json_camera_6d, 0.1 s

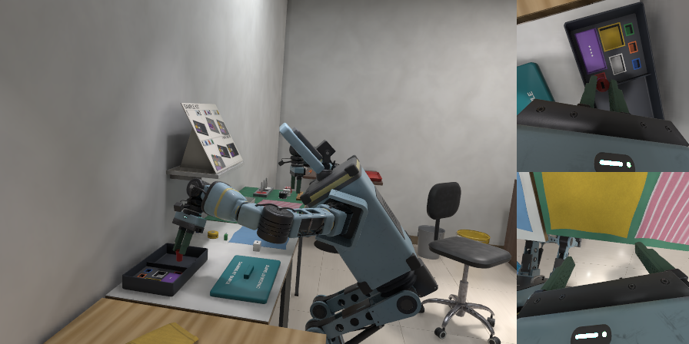R 195 90 2128, -6 99 15, -15 -16 98, 110. L -262 258 1348, -31 94 -14, -75 -15 64, 22. Base. Camera 1352, 6 -98 -16
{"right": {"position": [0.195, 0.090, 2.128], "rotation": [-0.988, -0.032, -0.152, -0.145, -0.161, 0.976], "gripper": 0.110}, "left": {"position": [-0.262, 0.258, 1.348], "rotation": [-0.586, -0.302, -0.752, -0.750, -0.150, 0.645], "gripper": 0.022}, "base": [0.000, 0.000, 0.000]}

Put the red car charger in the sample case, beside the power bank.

{"right": {"position": [0.195, 0.090, 2.127], "rotation": [-0.988, -0.032, -0.152, -0.145, -0.161, 0.976], "gripper": 0.110}, "left": {"position": [-0.264, 0.259, 1.344], "rotation": [-0.573, -0.307, -0.760, -0.758, -0.154, 0.634], "gripper": 0.000}, "base": [0.000, 0.000, 0.000]}
